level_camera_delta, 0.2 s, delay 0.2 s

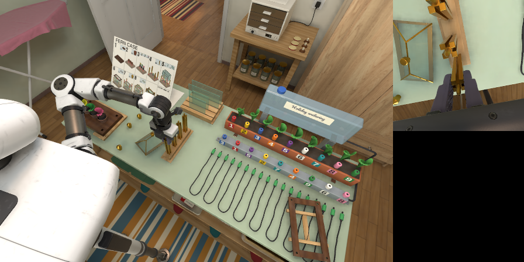R -121 774 470, 0 100 0, 87 0 -50, 18. Base. Camera 916, 1 83 56, 100 -1 0

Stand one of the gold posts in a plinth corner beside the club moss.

R499482501500500500482 B500500500
